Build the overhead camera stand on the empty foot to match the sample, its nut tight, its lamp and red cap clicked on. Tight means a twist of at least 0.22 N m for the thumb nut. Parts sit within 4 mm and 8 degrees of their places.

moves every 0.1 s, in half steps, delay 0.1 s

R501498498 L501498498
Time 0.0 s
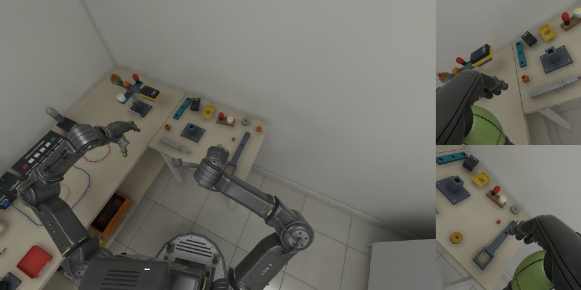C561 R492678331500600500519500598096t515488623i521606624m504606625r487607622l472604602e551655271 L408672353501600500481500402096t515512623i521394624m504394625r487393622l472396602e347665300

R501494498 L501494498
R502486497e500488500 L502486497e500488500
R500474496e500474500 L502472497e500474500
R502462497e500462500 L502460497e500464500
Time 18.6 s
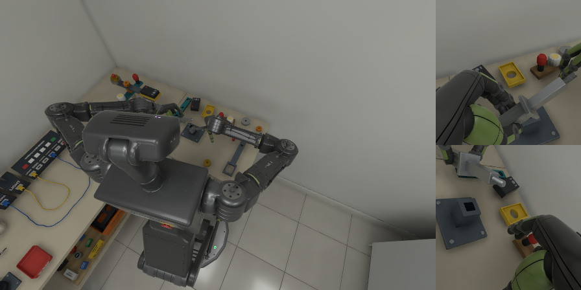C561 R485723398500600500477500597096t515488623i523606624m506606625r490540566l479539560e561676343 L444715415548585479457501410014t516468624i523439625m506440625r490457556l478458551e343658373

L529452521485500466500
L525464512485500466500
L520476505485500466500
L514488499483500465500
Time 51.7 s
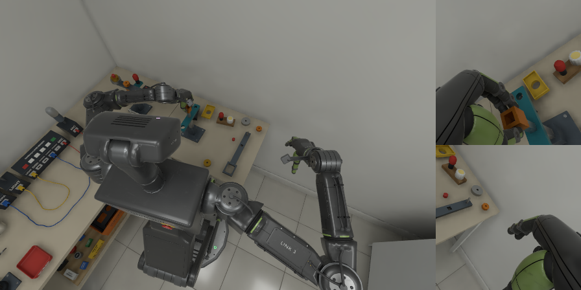C561 R569680340500600500500500600096t515488623i523606624m506606625r490540566l479539560e570649243 L457696417501600502461502408020t516473624i524439626m507438625r490458556l478458551e371662392

L497510498
L497510498
L497510498
L497510501
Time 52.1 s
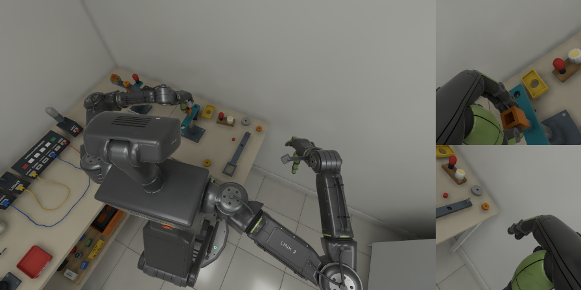C561 R569680340500600500500500600096t515488623i523606624m506606625r490540566l479539560e570649243 L457698417502600502461502408020t516473624i524439626m506438625r490458556l478458551e371663391

L497498498500500500500
hold
hold
hold
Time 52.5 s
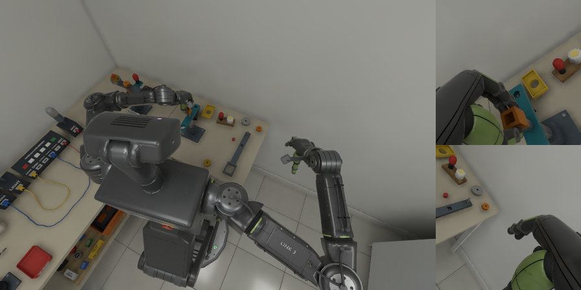C561 R569680340500600500500500600096t515488623i523606624m506606625r490540566l479539560e570649243 L457698417502600502461502408020t516473624i524439626m506438625r490458556l478458551e371663391

Lm499515493
hold
L497498501
L496496503
L498494503497502501500
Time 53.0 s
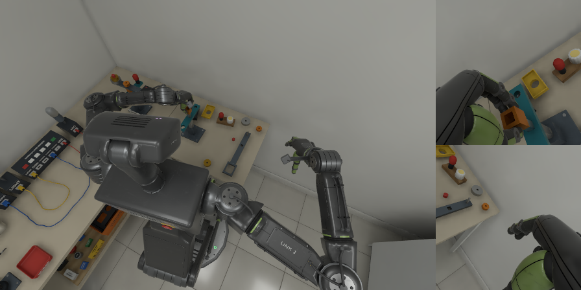C561 R569680340500600500500500600096t515488623i523606624m506606625r490540566l479539560e570649243 L457698417501600502461502408020t516473624i524439626m507438625r490458556l478458551e371663391

L498496503
L497502501500502500500
L497508498
L497508496
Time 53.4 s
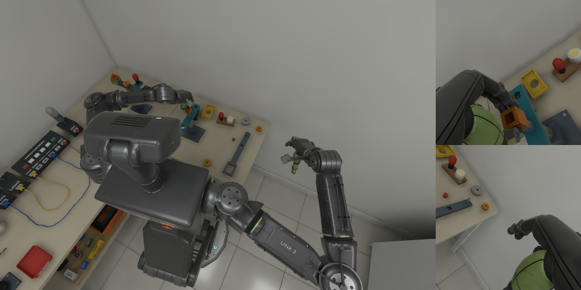C561 R569680340500600500500500600096t515488623i523606624m506606625r490540566l479539560e570649243 L457698417501600501460501408020t516473624i524439626m507438625r490458556l478458551e371663391

L497508498
L498510499
L498510499
L497508498
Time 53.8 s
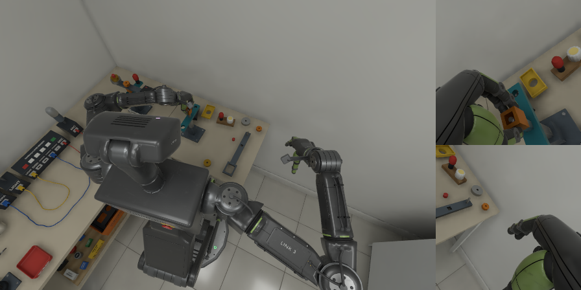C561 R569680340500600500500500600096t515488623i523606624m506606625r490540566l479539560e570649243 L457700417501600501460501408020t516473624i524439626m507438625r490458556l478458551e370664391

L497508498
L497508498
L498508499
L498508499
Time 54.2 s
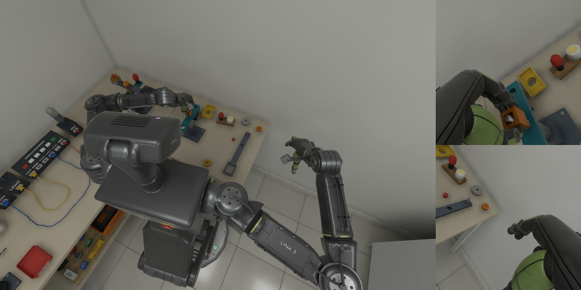C561 R569680340500600500500500600096t515488623i523606624m506606625r490540566l479539560e570649243 L457703417501600501460501408020t516473624i524439626m507438625r490458556l478458551e370666391

L497510498
L497510498
L497508498
L498508499
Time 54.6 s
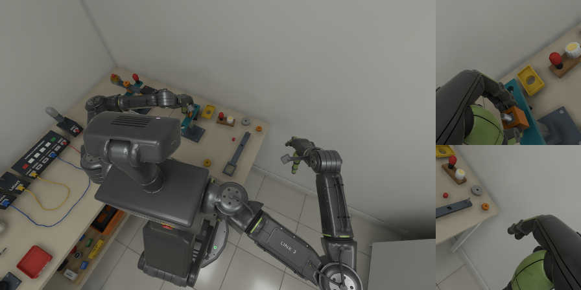C561 R569680340500600500500500600096t515488623i523606624m506606625r490540566l479539560e570649243 L456705417501600501460501408020t516473624i524439626m507438625r490458556l478458551e370667390

L498508499
L499508497
L497508496
L497508498
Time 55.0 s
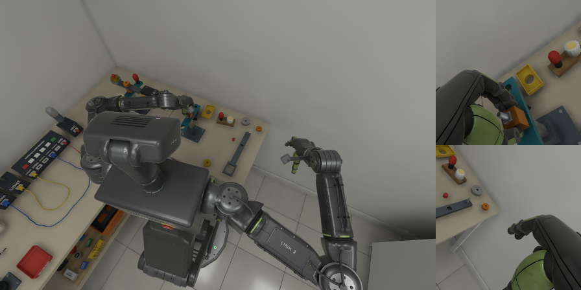C561 R569680340500600500500500600096t515488623i523606624m506606625r490540566l479539560e570649243 L457707417501600501460501408020t516473624i524439626m507438625r490458556l478458551e370668390

L497506498
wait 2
Lt504471489i497517493m499513494
Lt501487497i499507498m499506498
Lt500501500i500499500m500499500
Lt500502500i500497500m500497500
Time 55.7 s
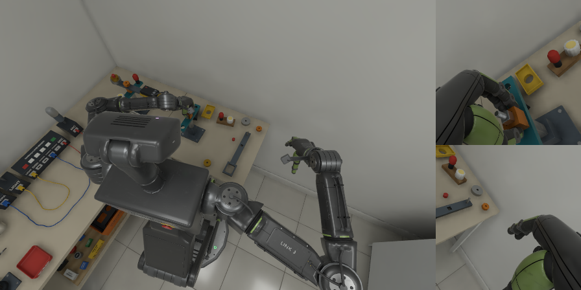C561 R569680340500600500500500600096t515488623i523606624m506606625r490540566l479539560e570649243 L457708417501600501460501408021t516474624i524439626m506438625r490458556l478458551e370669390

Lt500504500i500495500m500495500
Lt500512500i500484500m500485500r500500503l501502502
Lt500513500i499483500m500484500r500501504l500501502
Lt500508500i499488500m500489500r501503504l501502506
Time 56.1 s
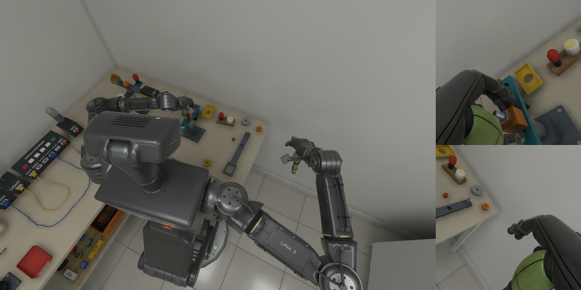C561 R569680340500600500500500600096t515488623i523606624m506606625r490540566l479539560e570649243 L457709417501600501460501408041t515483624i524427626m506427625r490458558l478459552e370669390

Lt500502500r500501505l500500504
Lr500501505l500500502
L498496499r500500504l500500502
L504486497500504500500
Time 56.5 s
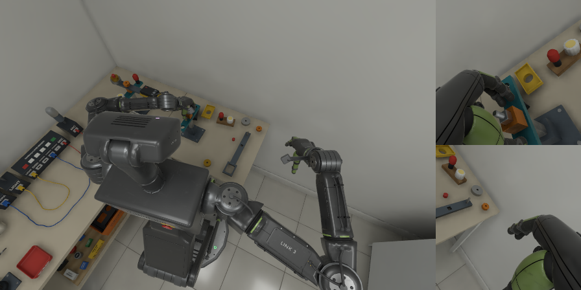C561 R569680340500600500500500600096t515488623i523606624m506606625r490540566l479539560e570649243 L457709417501600501460501408053t515487624i524419626m506420625r490460564l478460556e370669390

L510474494500508500500i500501500r500500502
L524482486503518499500r500500501l501500501
L541502477504530500500
L550518473505536503500l500500501e529506509
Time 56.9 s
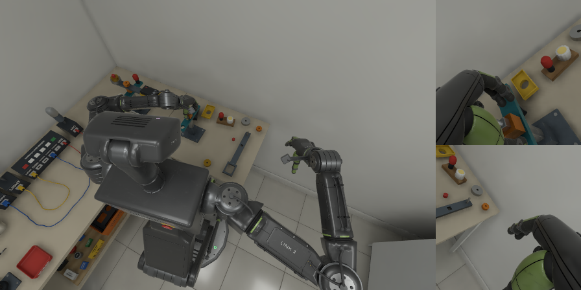C561 R569680340500600500500500600096t515488623i523606624m506606625r490540566l479539560e570649243 L461706415501600502451502413052t515487624i523420626m506420625r490460566l479460558e372668391

L552524472505536503500l500501501e529508509
L554526473504538500500e530512508
L552528472504538500500e531514506
L550528473504536500500
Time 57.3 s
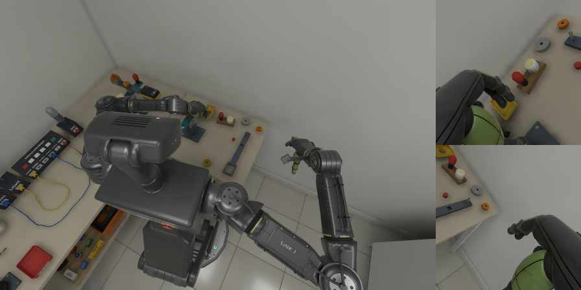C561 R569680340500600500500500600096t515488623i523606624m506606625r490540566l479539560e570649243 L473711410500600505429504430052t515487624i523420626m506420625r490460566l478461560e378670393

L551526471504536500500
L552526472503536502500
L552526472503536502500
L551526474504536500500
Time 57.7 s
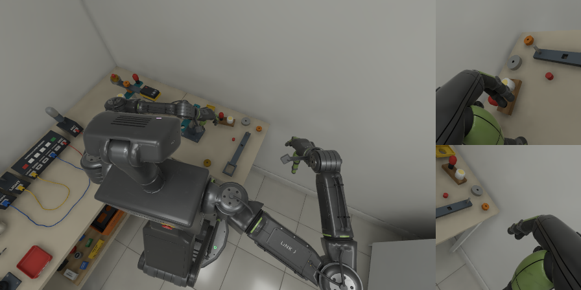C561 R569680340500600500500500600096t515488623i523606624m506606625r490540566l479539560e570648243 L485718404500600508412504452052t515487624i523420626m506420625r490460566l478461560e386672394

L550526473504536500500
L550526473504538500500
L550526473504538500500
L551526474504536500500e549500502
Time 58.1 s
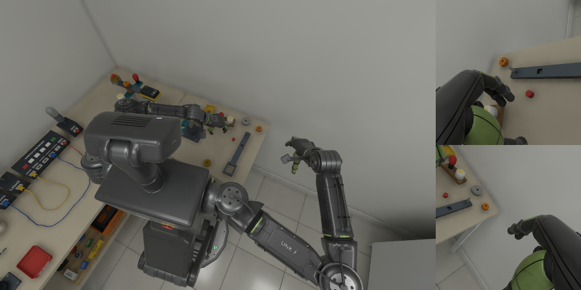C561 R569680340500600500500500600096t515488623i523606624m506606625r490540566l479539560e570648243 L496724399502599511402504479052t515487624i523420626m506420625r490460566l478461560e395675394

L551526474504536500500
L551526474504536500500
L550526473503536502500
L551524471506536501500
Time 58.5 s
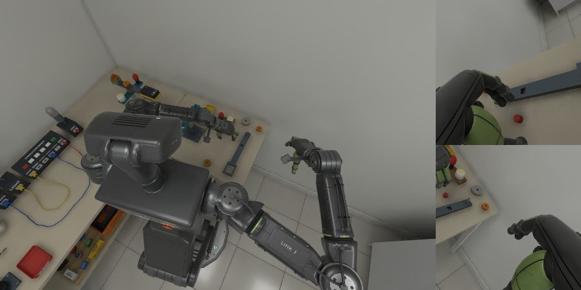C561 R569680340500600500500500600096t515488623i523606624m506606625r490540566l479539560e570648243 L508730393504599513400503506052t515487624i523420626m506420625r490460566l478461560e406675394

L552526472506538501500
L551528474504538500500
L549528475504536500500
L537528479504528500500
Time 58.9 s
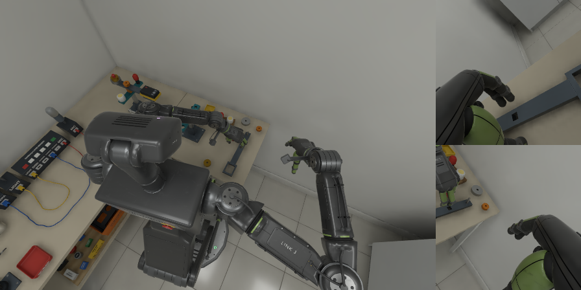C561 R569680340500600500500500600096t515488623i523606624m506606625r490540566l479539560e570648243 L520737388506599515406501533052t515487624i523420626m506420625r490460566l478461560e420677391

L523528488502518501500
L508518493500508500500
hold
L497498498
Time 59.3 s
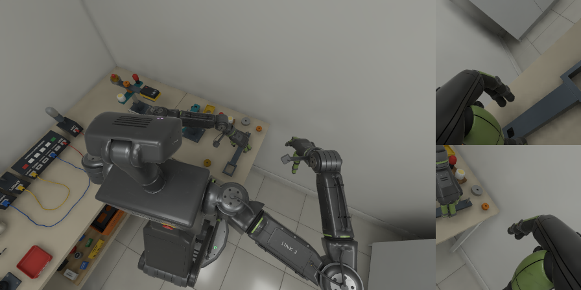C561 R569680340500600500500500600096t515488623i523606624m506606625r490540566l479539560e570649243 L525742385507599516410500544052t515487624i523420626m506420625r490460566l478461560e427681388

hold
L498500499t500496500i500504500m500503500
L502512501t500495500i500505500m500505500
L503528504502500501500t500495500i500505500m500505500
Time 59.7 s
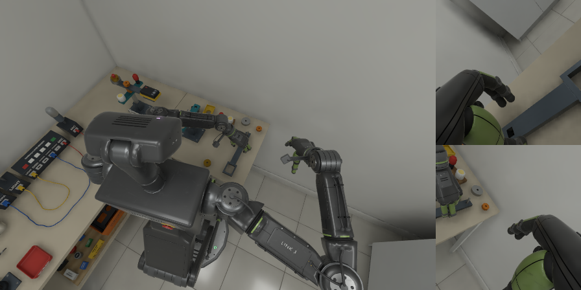C561 R569680340500600500500500600096t515488623i523606624m506606625r490540566l479539560e570648243 L525742385508598516410500544048t515485624i523422626m506421625r490460566l478461560e427681388

L501538503t500496500i500506500m500505500
L499538502t500496500i500507500m500505500
L498530499t500496500i500507500m500505500
L498516499t499496500i500507499m500505500
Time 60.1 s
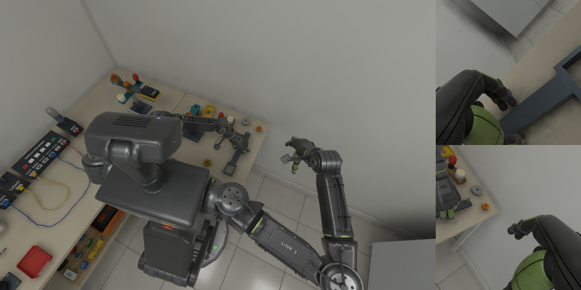C561 R569680340500600500500500600096t515488623i523606624m506606625r490540566l479539560e570648243 L525751386507598516410499544036t516480624i523430626m506428625r490460566l478461560e429685385

L498506499t499496500i500507499m500505500
L496504500t499500500i500506500m500505500
Li500501500m500505500
Li500499500m500505500
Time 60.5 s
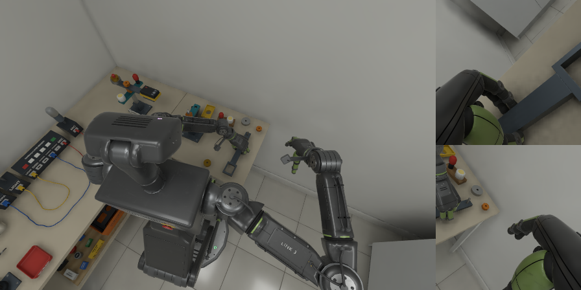C561 R569680340500600500500500600096t515488623i523606624m506606625r490540566l479539560e570648243 L526752386508598516410500544030t515479625i524435626m506434625r490460566l478461560e430686384

Lt501493499i500504499m500501499
Lt502477494i499512496m499508496r500499498l500499498
Lt504463487i498520494m499515493r500500497l501500497
Lt505458483i497523492m499519491r500500497l501499497
Lr500500497l501499497
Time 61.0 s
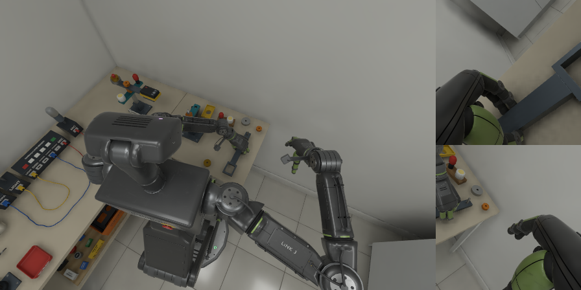C561 R569680340500600500500500600096t515488623i523606624m506606625r490540566l479539560e570648243 L526752386508598516410500544026t515477624i524436625m506435625r490460564l479461558e429686384

L489488503501496503500t505459483i496522491m499519491r500500497
L483470506501492503500r500500497l500500498e484490512
L476452514500480500500t504462485i496520492m499517492r500500497l500500498e471486518
L466444520500468500500t503467489i497518494m499514494l500500498
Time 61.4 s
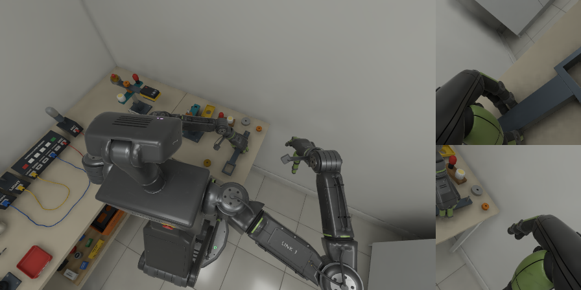C561 R569680340500600500500500600096t515488623i523606624m506606625r490540566l479539560e570649243 L524749387506598516409499541025t515477624i524436626m506436625r490460561l479460555e428685385

L461446524500462500500t504466487i497518493m499515493r500499497l500499498
L461452524500462500500t505462485i496520492m499517492l500499498
L463454525500462500500t506458482i496522491m499519491
L463454525500462500500r499499499l500499499
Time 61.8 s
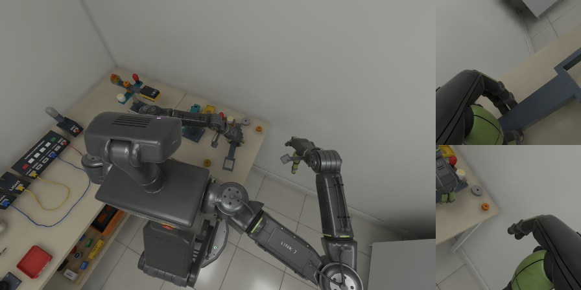C561 R569680340500600500500500600096t515488623i523606624m506606625r490540566l479539560e570649243 L517739392502598518401499516026t515477624i524436626m507436625r490459557l478459552e418681390

L461454524500460500500
L461454524500460500500r500499499
L462448527500462500500
L462438531499462502500
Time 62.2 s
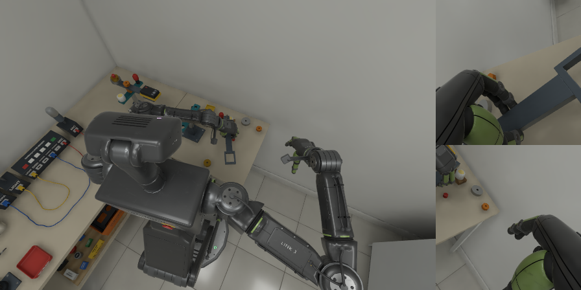C561 R569680340499600500500500600096t515488623i523606624m506606625r490540566l479539560e570649243 L509729398497598517401499487025t515477624i524436626m507436625r490458556l478458551e411678393

L460428535499462502500
L458424534502462501500e481460513
L451428530502462501500e480460512
L443436523500462500500e475466509
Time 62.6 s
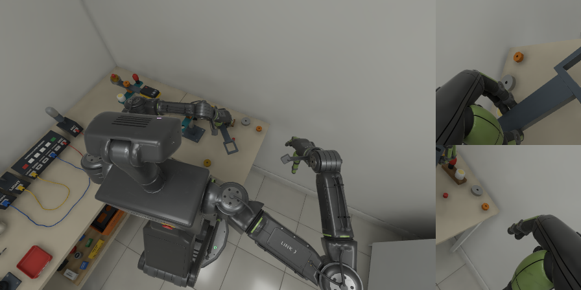C561 R569680340500600500500500600096t515488623i523606624m506606625r490540566l479539560e570649243 L500715405492598516409499459025t515477624i524436626m507436625r490458556l478458551e406672395

L436446517500462500500e469472506
L433448513502462501500e470474504
L433450513501462503500e470474504
L432450515499462502500e470462504
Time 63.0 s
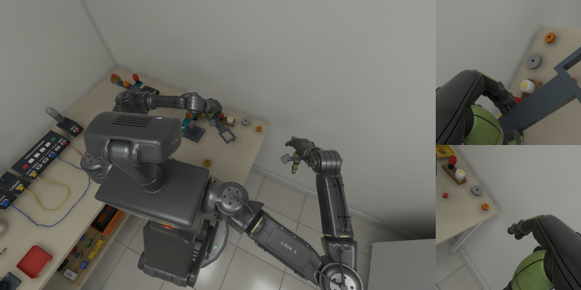C561 R569680340500600500500500600096t515488623i523606624m506606625r490540566l479539560e570648243 L487703409488598514424500435025t515477624i524436626m507436625r490458556l478458551e399665397

L431452512500462500500e467462502
L431452512502462501500e468466500
L439470511499466502500
L449490508499472502500
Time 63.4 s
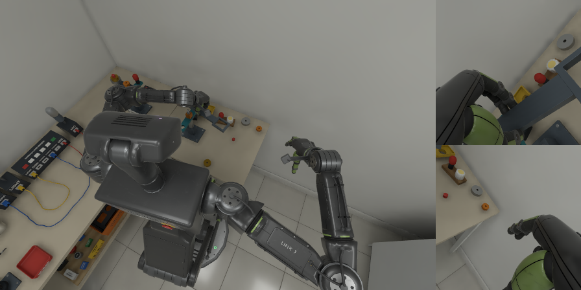C561 R569680340500600500500500600096t515488623i523606624m506606625r490540566l479539560e570648243 L473693412485598510446500416025t515477624i524436626m507436625r490458556l478458551e391658397

L469506503500482500500
L487512502
L497512501
L498508499
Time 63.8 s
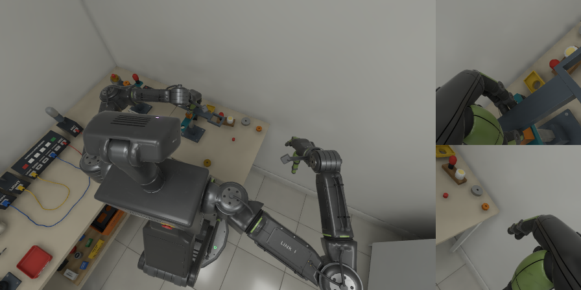C561 R569680340500600500500500600096t515488623i523606624m506606625r490540566l479539560e570648243 L466693414484598507458500409025t515477624i524436626m507436625r490458556l478458551e388658397

hold
hold
hold
L497496498
L493492496498498495500
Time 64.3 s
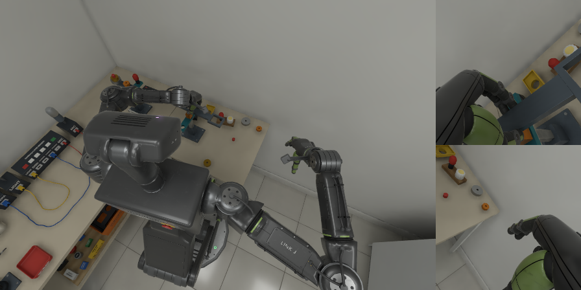C561 R569680340500600500500500600096t515488623i523606624m506606625r490540566l479539560e570648243 L466695414483598507458500409025t515477624i524436626m507436625r490458556l478458551e388659397

L491490495498496492500
L493494496
L497500496
L499504497
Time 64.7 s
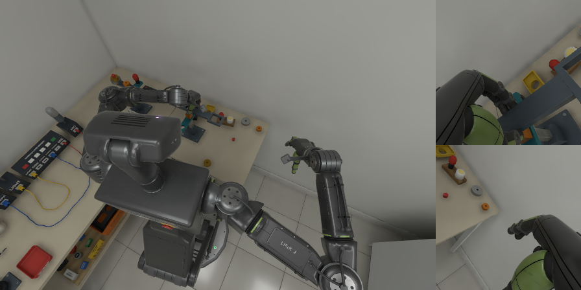C561 R569680340500600500500500600096t515488623i523606624m506606625r490540566l479539560e570648243 L465694413487599506460500409025t515477624i524436626m507436625r490458556l478458551e386659396

L499508497
L498508499
L497506498
L497506498
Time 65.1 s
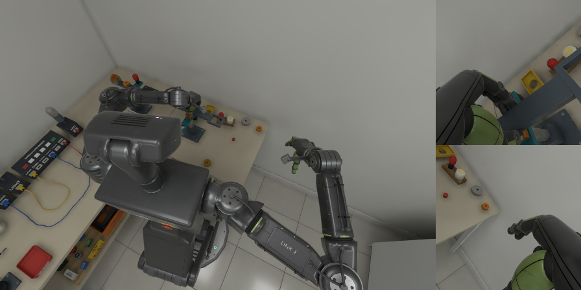C561 R569680340500600500500500600096t515488623i523606624m506606625r490540566l479539560e570648243 L465696413487599506459500409025t515477624i524436626m507436625r490458556l478458551e386661396

L497506498
L498508499
L498508499
L497506498
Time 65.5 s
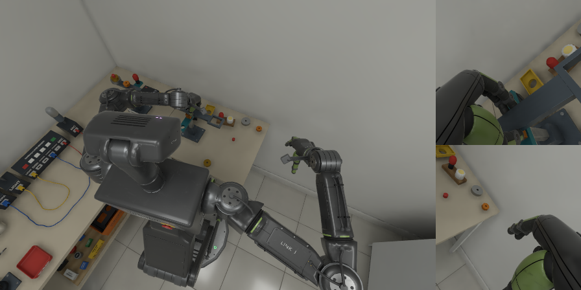C561 R569680340500600500500500600096t515488623i523606624m506606625r490540566l479539560e570648243 L465698413487599506460500409025t515477624i524436626m507436625r490458556l478458551e386662396

L497506498
L498506499
L498506499
L497506498
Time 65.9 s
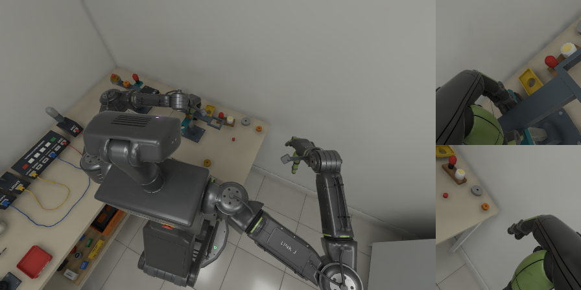C561 R569680340500600500500500600096t515488623i523606624m506606625r490540566l479539560e570648243 L465700413487599506460500409025t515477624i524436626m507436625r490458556l478458551e386663396

L497508498
L498508499
L498506499
hold
